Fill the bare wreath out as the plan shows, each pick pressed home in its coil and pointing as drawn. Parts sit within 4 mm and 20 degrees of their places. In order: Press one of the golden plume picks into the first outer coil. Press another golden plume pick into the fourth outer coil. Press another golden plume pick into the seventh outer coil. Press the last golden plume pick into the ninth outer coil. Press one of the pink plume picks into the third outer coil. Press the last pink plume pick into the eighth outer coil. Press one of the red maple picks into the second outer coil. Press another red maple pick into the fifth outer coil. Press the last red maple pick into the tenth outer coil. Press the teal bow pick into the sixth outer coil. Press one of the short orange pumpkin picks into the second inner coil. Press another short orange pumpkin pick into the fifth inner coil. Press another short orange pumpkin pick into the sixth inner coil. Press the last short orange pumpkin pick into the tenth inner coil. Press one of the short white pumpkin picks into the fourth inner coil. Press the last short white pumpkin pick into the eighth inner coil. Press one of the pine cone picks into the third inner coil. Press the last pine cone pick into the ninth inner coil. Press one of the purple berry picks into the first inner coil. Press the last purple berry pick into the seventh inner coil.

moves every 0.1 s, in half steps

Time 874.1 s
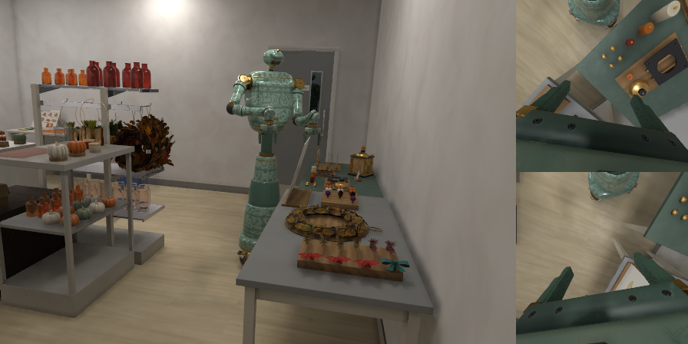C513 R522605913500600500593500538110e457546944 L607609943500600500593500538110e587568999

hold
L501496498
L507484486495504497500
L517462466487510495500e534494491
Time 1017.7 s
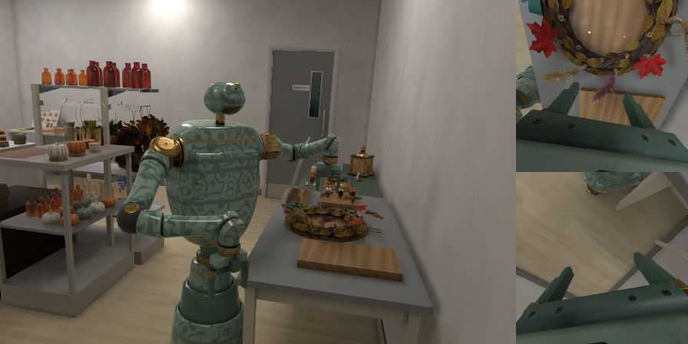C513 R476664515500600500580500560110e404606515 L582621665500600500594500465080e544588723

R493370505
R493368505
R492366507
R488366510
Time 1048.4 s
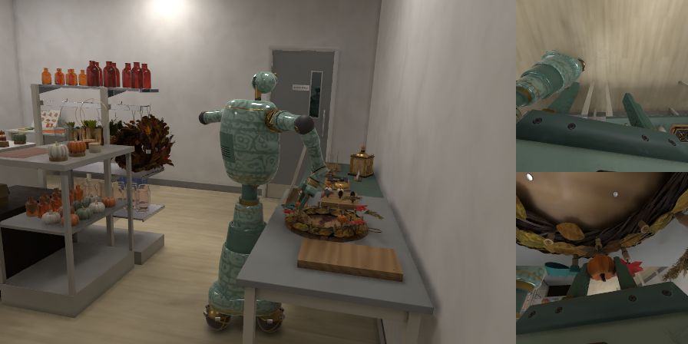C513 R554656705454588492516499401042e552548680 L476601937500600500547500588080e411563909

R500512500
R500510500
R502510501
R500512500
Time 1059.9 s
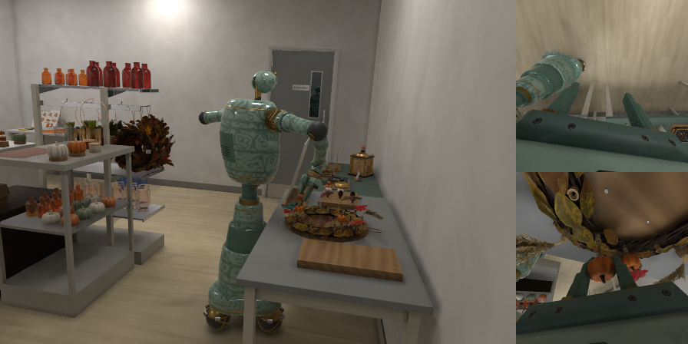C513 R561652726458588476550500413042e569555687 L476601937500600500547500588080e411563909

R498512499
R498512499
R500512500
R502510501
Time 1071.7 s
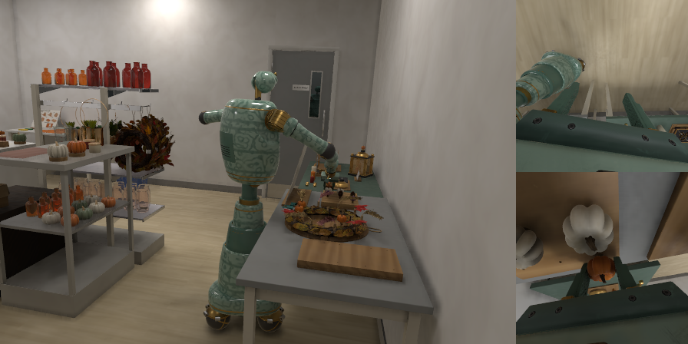C513 R624668847509588546402500519042e597589760 L476601937500600500547500588080e411563909

hold
R499494497500500500490
R499468497500500500490
R501436498500500500490
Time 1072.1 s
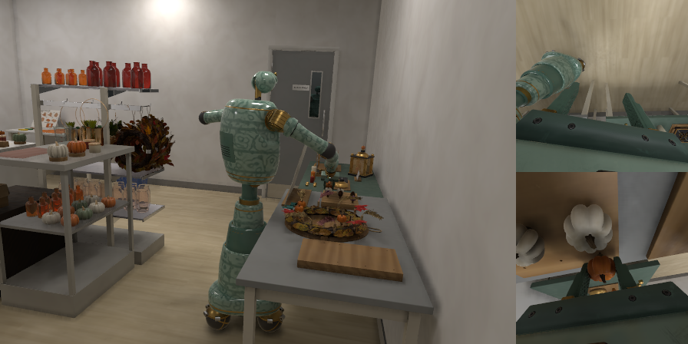C513 R624666847509588546402500519042e598588759 L476601937500600500547500588080e411563909

R499404493500502500500
R498384481e527436456
R501390446500506500500
R501414411499510502500
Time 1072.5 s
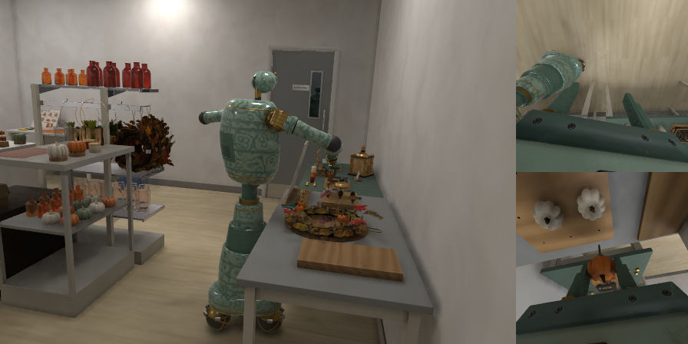C513 R624644842511588546402501522042e603577748 L476601937500600500547500588080e411563909

R502444384499514502500
R502468370499516502500
R502488366499516502500
R504498362499516502500
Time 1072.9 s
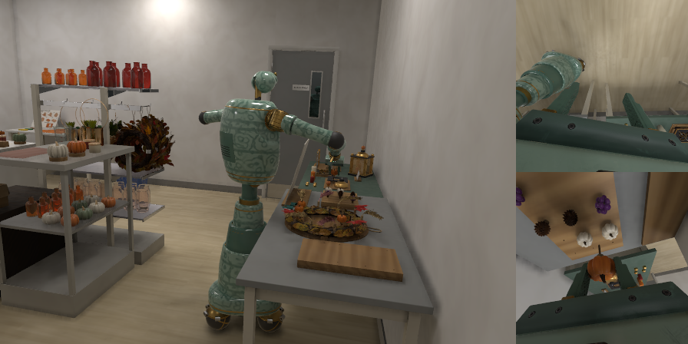C513 R625636817516588544405500533042e599570724 L476601937501600500547500588080e411563909

R504502362500518500500
R504500362500518500500
R504500362499516502500
R504500362499516502500
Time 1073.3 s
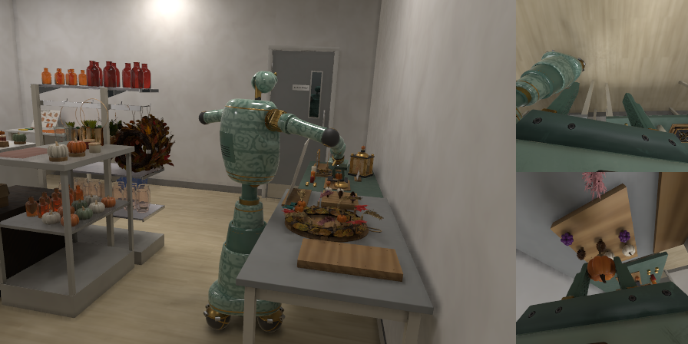C513 R626636788521588542410500544042e587563703 L476601937501600500547500588080e411563909

R503502364500516500500
R503502364500518500500
R503500364500518500500
R504500362500518500500
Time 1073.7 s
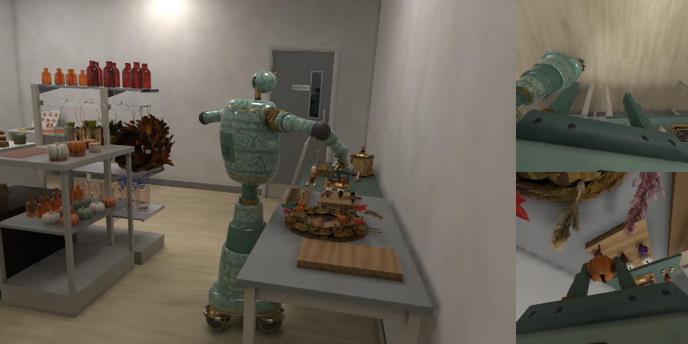C513 R626636760526588539416500555042e571554689 L476601937501600500547500588080e411563909

R504500362499516502500
R504500362499516502500e440468471
R505502365500516500500e445480476
R505510368501516498500
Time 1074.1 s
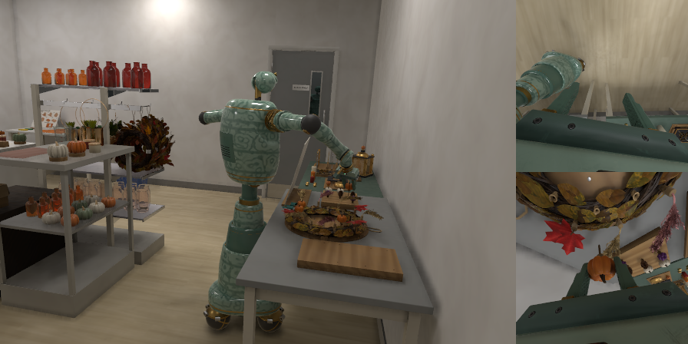C513 R627636731530588536424500565042e558546682 L476601937500600500547500588080e411563909

R503534380500516500500
R501562397500514500500
R502572436498508499500
R502564470
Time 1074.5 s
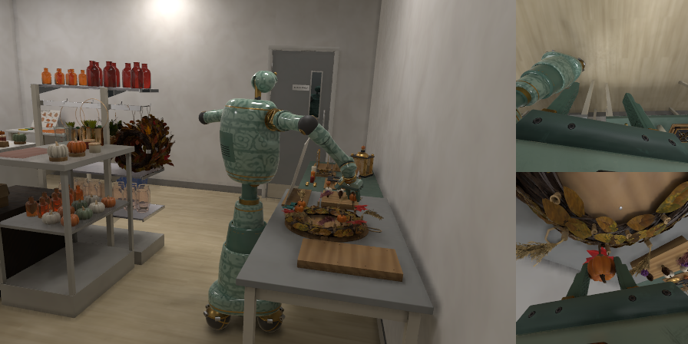C513 R627647710534588533430500571042e557548682 L476601937501600500547500588080e411563909

R502538492
R501514498
hold
hold
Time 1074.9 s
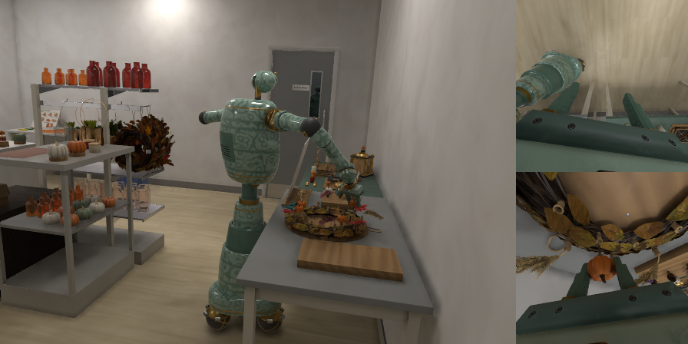C513 R628652709534588533430500571042e560551683 L476601937500600500547500588080e411563909

hold
Re496506495
Re487514495 Le498502499
Re485516494
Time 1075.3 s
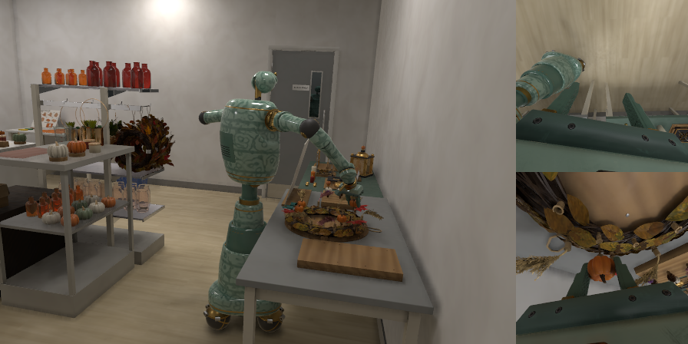C513 R628652709534588533430500571042e559552682 L476601937501600500547500588080e411563909

Re483518494 Le500500500
Re482520495
R500498500e479522496
Re478526495
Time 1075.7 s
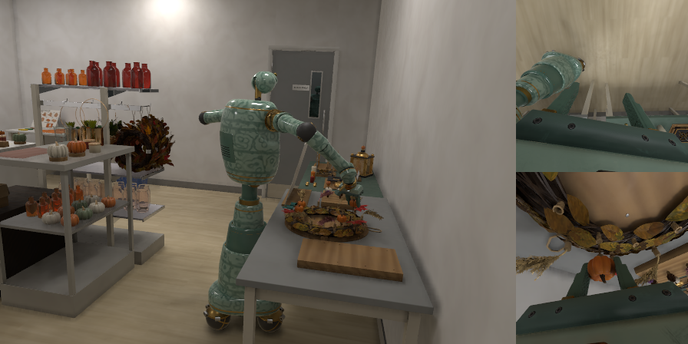C513 R628652709534588533430500571042e555556681 L476601937500600500547500588080e411563909

R500498500e473530495
Re477536497
Re474538498
Re473540500
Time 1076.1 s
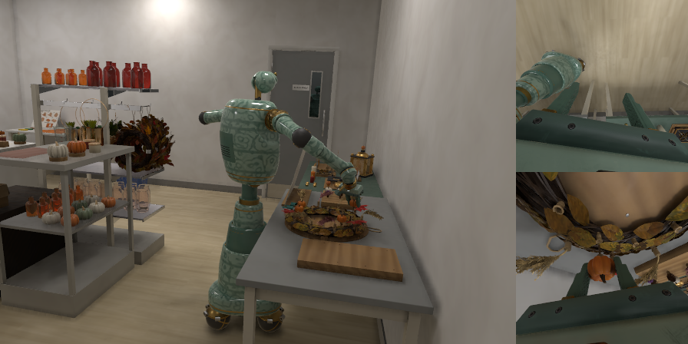C513 R628652709534588533430500571042e550563680 L476601937500600500547500588080e411563909

Re470548502
Re469554507
Re472558510
Re472562515
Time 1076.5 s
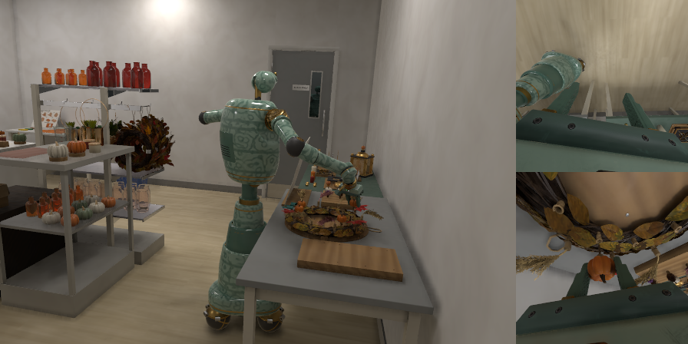C513 R628652709534588533430500571042e544574681 L476601937500600500547500588080e411563909

R498502499e475564518
R500506500e478564525
R502510505e485562528
R502512505e492548525
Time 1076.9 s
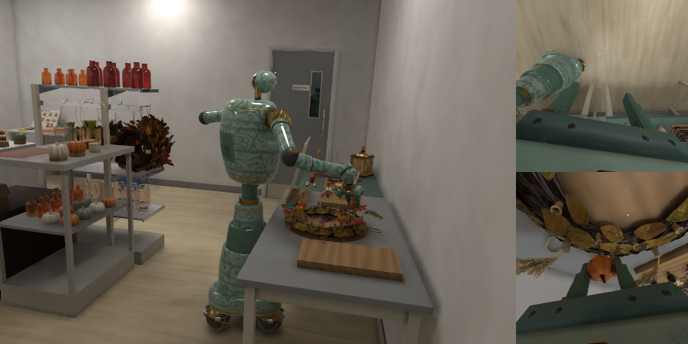C513 R628653710534588533430500571042e539587686 L476601937500600500547500588080e411563909

R499512502e496530516
R500512500e497518510
R500512500e500516509
R500510500e499516511
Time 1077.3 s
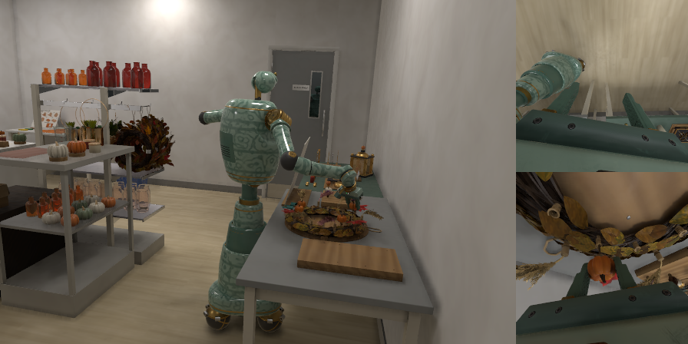C513 R628656710534588533430500571042e539592689 L476601937500600500547500588080e411563909

R500512500e498518512
R500512500e498518512
R498512499e498518512
R498510499e498518512
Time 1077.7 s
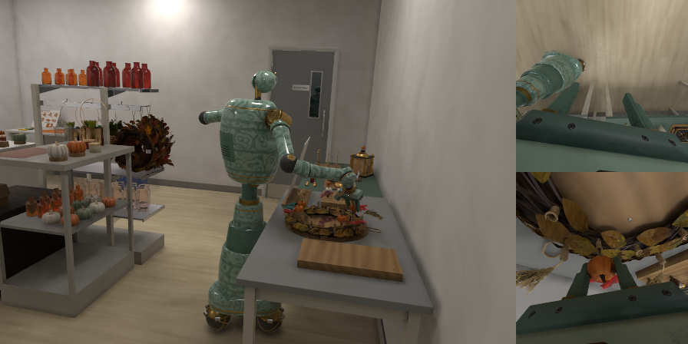C513 R628658710534588533430500571042e538596692 L476601937500600500547500588080e411563909

R500512500e498518512
R500512500e501516512
R500512500e499514511
R500510500e500512509
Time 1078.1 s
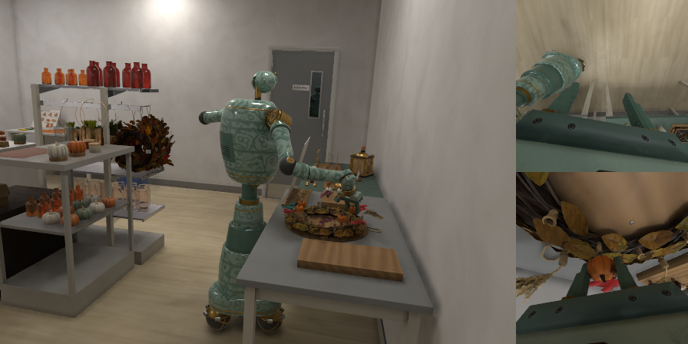C513 R628661710534588533430500571042e538599694 L476601937500600500547500588080e411563909

R500512500e500512509
R498512499e500512509
R498514499e501512512
R498518499e501512512
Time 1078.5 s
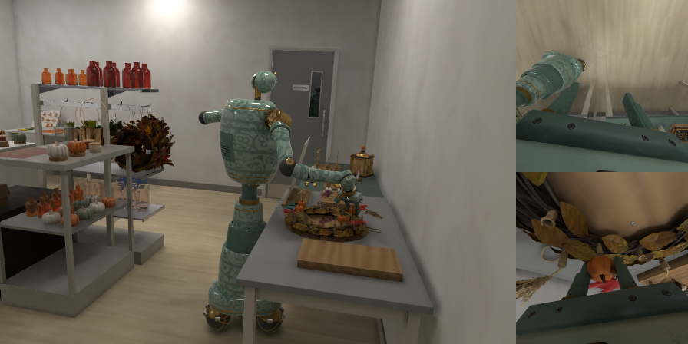C513 R628662710534588533430501571042e538601696 L476601937501600500547500588080e411563909

R498524499e500514513
R501502498
hold
hold
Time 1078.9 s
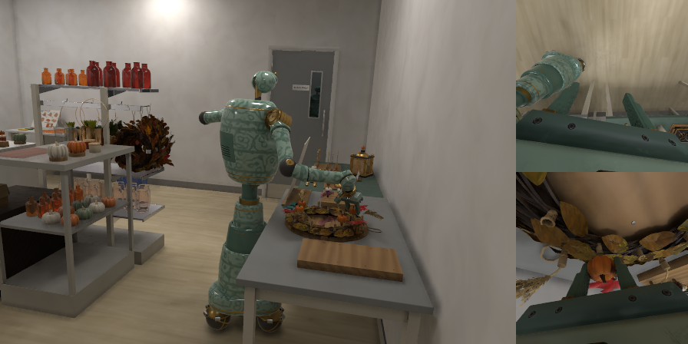C513 R628662710534588532430501571042e538602696 L477601937500600500547500588080e411563909

hold
hold
hold
R496498500
R496494500
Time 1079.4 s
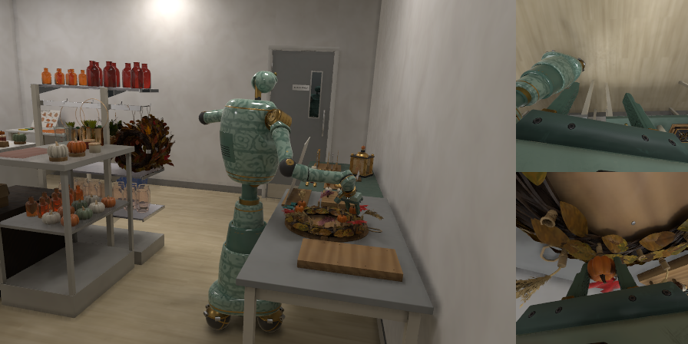C513 R628662710534588532430501571042e538602696 L476601937500600500547500588080e411563909

hold
hold
hold
hold
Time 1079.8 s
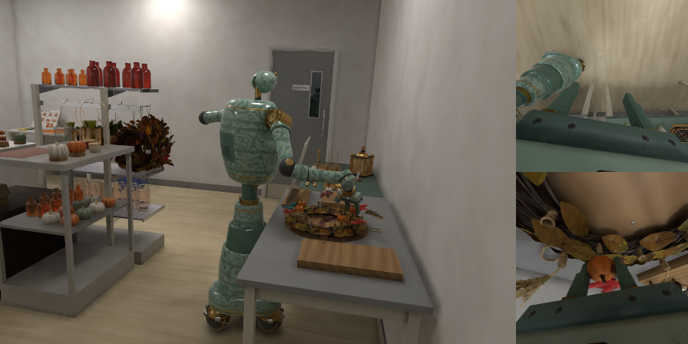C513 R628661710534588532430501571042e538602696 L476601937500600500547500588080e411563909

R498496499501500503510
hold
hold
hold
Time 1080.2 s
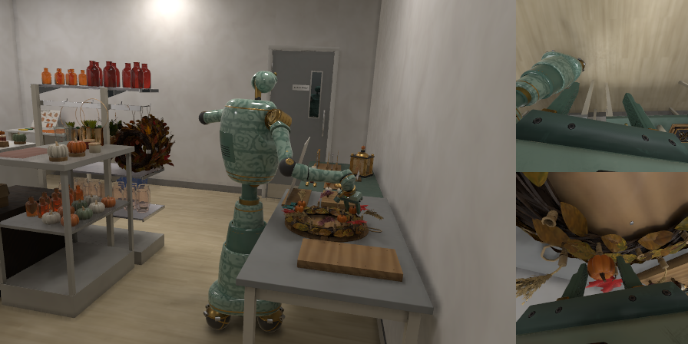C513 R628661710534588533430500572052e538601696 L476601937500600500547500588080e411563909

hold
hold
R488470489
R473436482
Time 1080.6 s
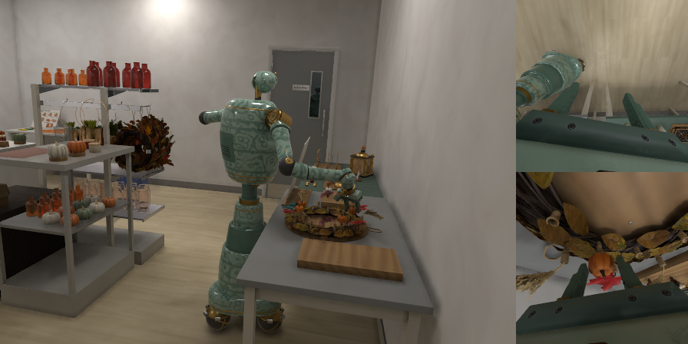C513 R626657708534588533430500572052e537600695 L477601937500600500547500588080e411563909

R463404501499496502500e466454462
R459394535499490502500e468452466
R451414578498480504500e475460474
R445446607497474505506e487462477
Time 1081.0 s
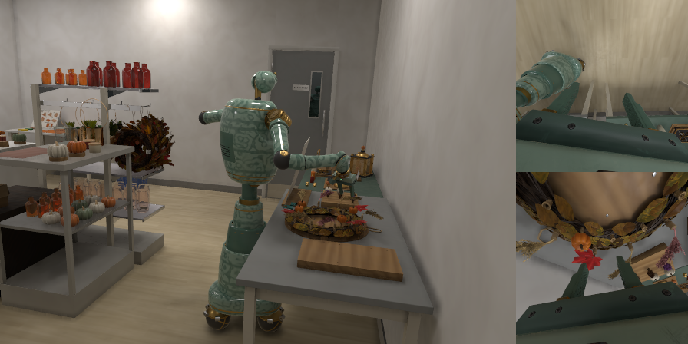C513 R617638718529589534424500565052e530591688 L476601937500600500547500588080e411563909

R449474607495476504500
R462488586498480504500
R479496550501488503500
hold
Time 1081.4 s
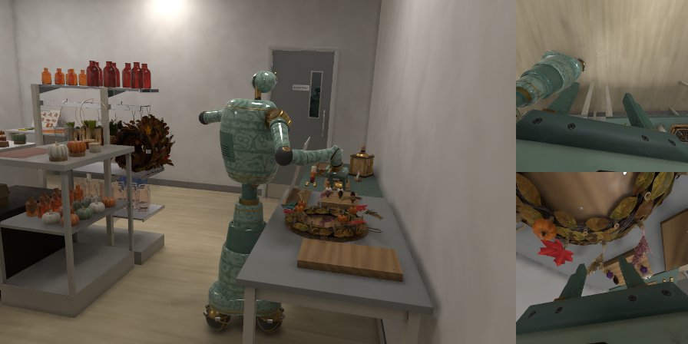C513 R611636733524591535417500556058e531586685 L476601937500600500547500588080e411563909

hold
R500500500
hold
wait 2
R505496496498500499500
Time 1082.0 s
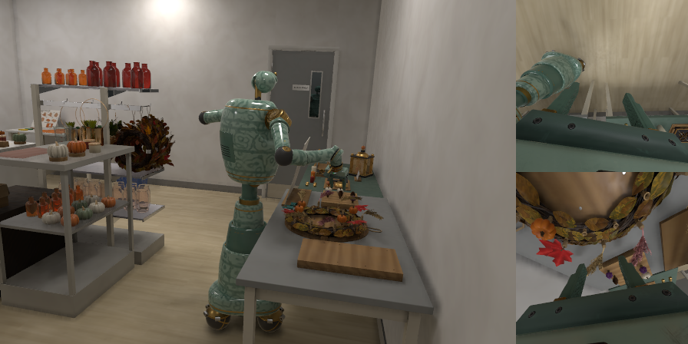C513 R611636733523590536417499556058e531586685 L476601937500600500547500588080e411563909

R512490486494500499500
R518482478489498499500e523462482
R526474475488498498500e534442477
R535468480486496497500e548426477
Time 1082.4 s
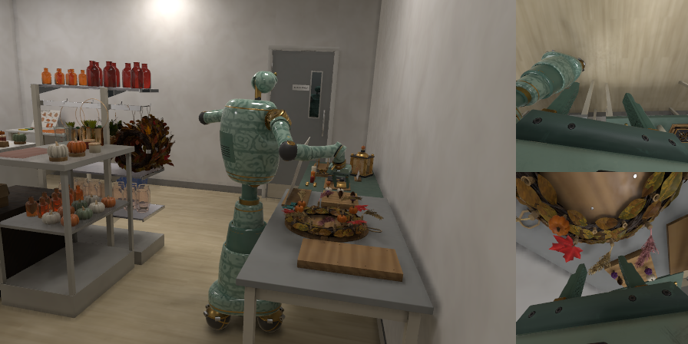C513 R615632728524593529416504555058e536579682 L476601937500600500547500588080e411563909

R546464490484492496500e563418483
R554464510484488496500e581412492
R558468537486486497500e594418506
R557476563488482498500e606426521
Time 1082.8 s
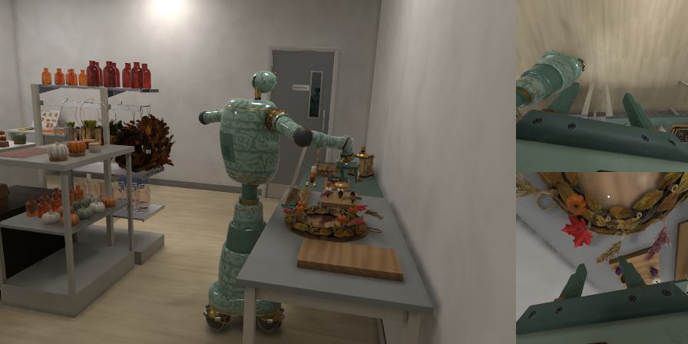C513 R626625732524595521412512546058e551562680 L476601937500600500547500588080e411563909

R551484589489476499500e611440537
R541496611491472500500
R528506629493468501500
R511518641495468504500e606492577 Le500498500
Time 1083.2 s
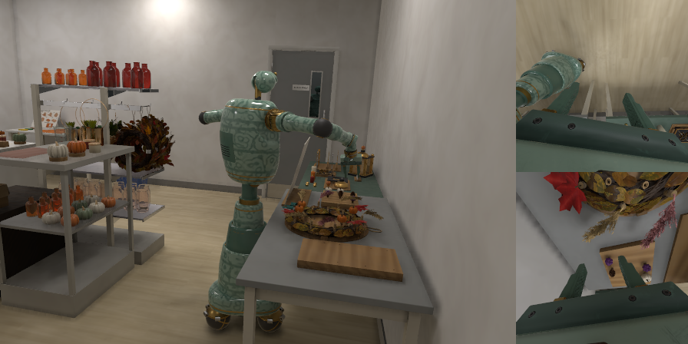C513 R634625756519596520404514525058e575552691 L476601937500600500547500588080e411563909

R491526648501468507500e593508582
R472536650504472509500e580524584
R461534640507474508500e567528584
R453532626508478511500e550534573
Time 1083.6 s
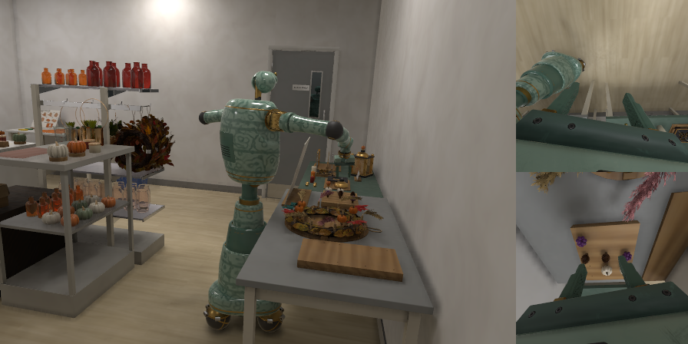C513 R628632787508597525400506506058e593555709 L476601937500600500547500588080e411563909

R452526606508482511500e536534561
R458522582507486508500
R467514555506490505500
R480506530
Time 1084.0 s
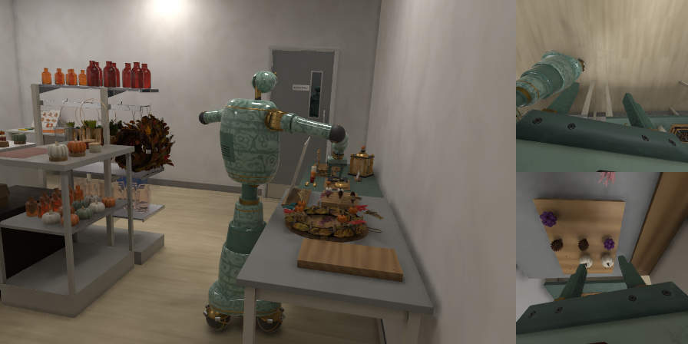C513 R620637803500596529400500497058e599561720 L476601937500600500547500588080e411563909

R493502510504498502500
R499500502502500501500
hold
hold
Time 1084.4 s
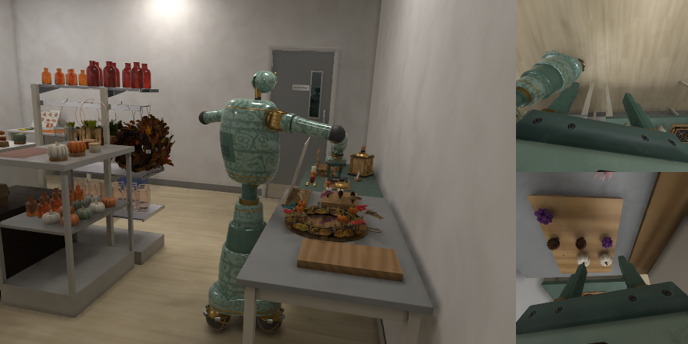C513 R620637803499595530400500497058e599561721 L476601937500600500547500588080e411563909

R515500519498494499500
R534504543497488501500
R554516566496482500500
R567530575496478500500
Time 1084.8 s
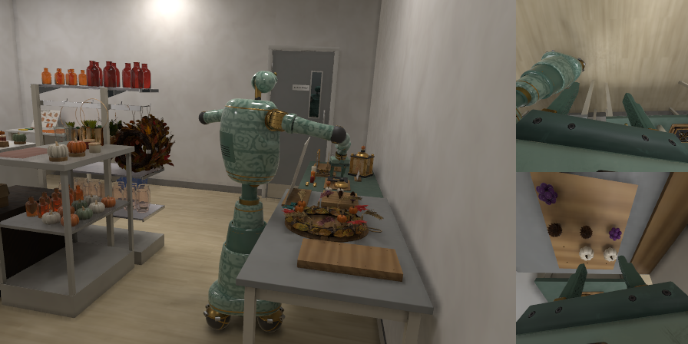C513 R628639813496596528401499487058e603563731 L476601937500600500547500588080e411563909

R563554569496480500500
R553572554496484498500
R534574531497490496500
R516560513
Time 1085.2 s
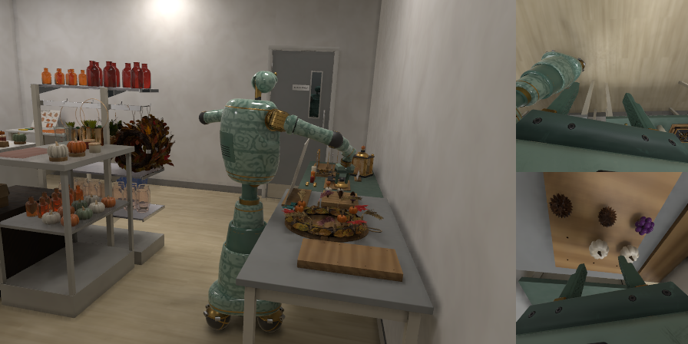C513 R637653823493597525403499477058e605572752 L476601937500600500547500588080e411563909

R506536501
hold
hold
R500500500500500500500
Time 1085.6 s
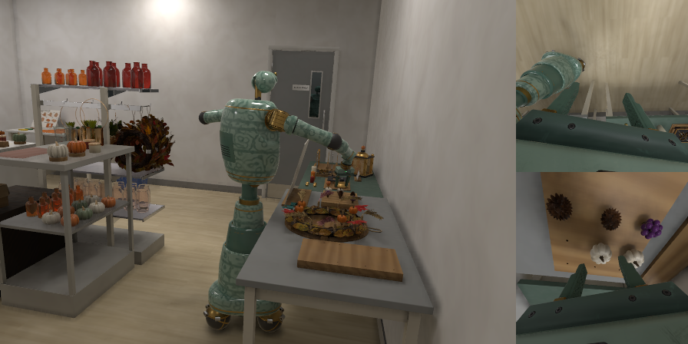C513 R638656823494597525403500477058e604575754 L476601937500600500547500588080e411563909

hold
hold
R499520502
R500542504
